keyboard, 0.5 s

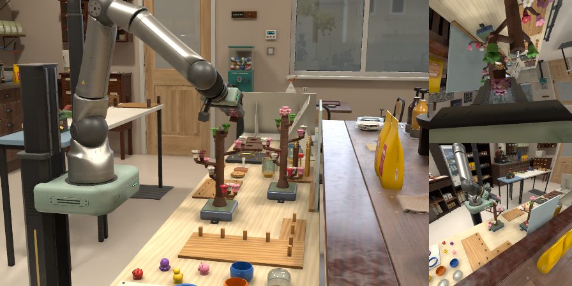R 62 200 1486, 42 54 73, -86 -1 51, 37. Camera 526, 0 19 98, 100 0 0

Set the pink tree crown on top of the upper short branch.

> a40 r16 s4 i12 l8 x10
